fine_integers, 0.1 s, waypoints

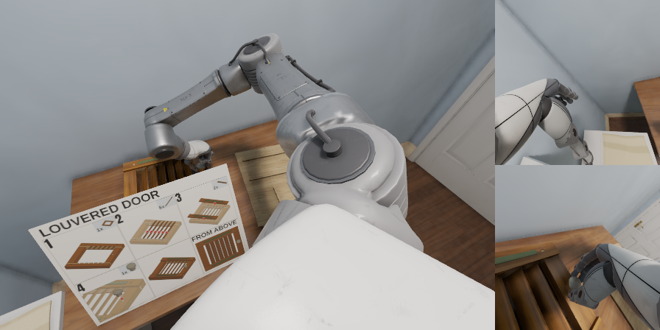R 546 -381 63, 0 0 -100, -9 -100 0, 23, tips 15 31 134, 26 70 135, 7 70 135, -11 45 61. L 583 305 578, 0 0 -100, -100 0 0, 104, tips 9 10 133, 25 -112 135, 6 -113 135, -11 -113 131. Base. Head -54 50. Camera 102 -62 683, 38 -52 -77, -81 -59 0
54635,-38079,6273,-31362,1466,-53,2262,1537,3100,13382,2596,7012,13521,655,6952,13491,-1059,4538,6093,58291,30540,57808,22206,-22205,-22,10370,876,1000,13306,2488,-11244,13485,649,-11259,13531,-1133,-11325,13128,0,0,0,-9407,8701

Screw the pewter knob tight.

54506,-38094,6209,-29496,10821,-36,660,1641,5017,12865,2467,6152,13290,630,6129,13169,-1106,4629,6051,58274,30463,57828,22205,-22210,-12,10370,876,1000,13306,2488,-11244,13485,649,-11259,13531,-1133,-11325,13128,46,29,0,-9386,8695
